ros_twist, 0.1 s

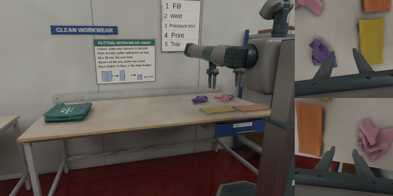R 660 -277 969, -7 0 -100, 100 0 -7, 57. L 652 8 970, -6 0 -100, -100 -1 6, 57. Base. Camera -812 908 1285, 95 -19 -24, -20 -98 -2

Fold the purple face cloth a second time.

right_twist: {linear: {x: 0.068, y: 0.069, z: 0.053}, angular: {x: 0.00, y: -0.04, z: 0.00}}
right_gripper: {position: 0.057}
left_twist: {linear: {x: 0.064, y: 0.137, z: 0.056}, angular: {x: -0.05, y: -0.17, z: 0.00}}
left_gripper: {position: 0.057}
cmd_vel: {linear: {x: 0.000, y: 0.000}, angular: {z: 0.00}}
